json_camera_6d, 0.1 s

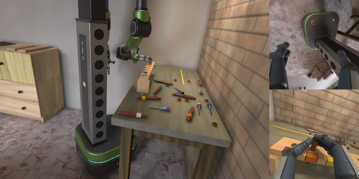R 123 -235 1280, 97 20 -14, -14 1 -99, 8, tips 0 -13 145, 12 7 144, -12 16 147. L -271 -156 1556, -4 100 1, 43 3 -90, 126, tips 0 75 145, 12 -74 147, -12 -74 147. Base. Camera 1181, 8 -92 -39
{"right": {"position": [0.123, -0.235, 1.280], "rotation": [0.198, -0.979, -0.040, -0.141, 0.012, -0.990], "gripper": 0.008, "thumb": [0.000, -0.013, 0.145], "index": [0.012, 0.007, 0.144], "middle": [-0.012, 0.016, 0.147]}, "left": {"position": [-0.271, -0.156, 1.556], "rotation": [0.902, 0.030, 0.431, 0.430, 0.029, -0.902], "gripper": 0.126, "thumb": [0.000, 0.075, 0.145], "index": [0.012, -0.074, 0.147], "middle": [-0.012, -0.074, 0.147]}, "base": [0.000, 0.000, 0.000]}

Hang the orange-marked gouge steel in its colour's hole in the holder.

{"right": {"position": [0.121, -0.219, 1.286], "rotation": [0.204, -0.978, -0.040, -0.138, 0.012, -0.990], "gripper": 0.000, "thumb": [0.000, -0.010, 0.144], "index": [0.012, 0.007, 0.144], "middle": [-0.012, 0.010, 0.145]}, "left": {"position": [-0.271, -0.156, 1.556], "rotation": [0.902, 0.029, 0.431, 0.430, 0.030, -0.902], "gripper": 0.126, "thumb": [0.000, 0.075, 0.145], "index": [0.012, -0.074, 0.147], "middle": [-0.012, -0.074, 0.147]}, "base": [0.000, 0.000, 0.000]}
